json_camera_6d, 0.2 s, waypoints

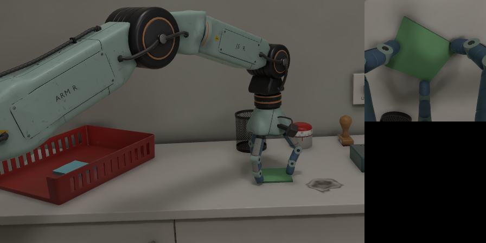R 198 110 1170, 6 96 27, -99 3 11, 77, tips 0 -46 146, 41 22 147, -41 22 146. Camera 440, -7 -96 -26
{"arm": {"position": [0.198, 0.110, 1.170], "rotation": [-0.093, 0.270, -0.958, -0.994, 0.032, 0.105], "gripper": 0.077, "thumb": [0.000, -0.046, 0.146], "index": [0.041, 0.022, 0.147], "middle": [-0.041, 0.022, 0.146]}}

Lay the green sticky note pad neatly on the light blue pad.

{"arm": {"position": [0.198, 0.110, 1.170], "rotation": [-0.085, 0.270, -0.959, -0.994, 0.041, 0.100], "gripper": 0.062, "thumb": [0.000, -0.042, 0.146], "index": [0.029, 0.017, 0.145], "middle": [-0.030, 0.017, 0.145]}}
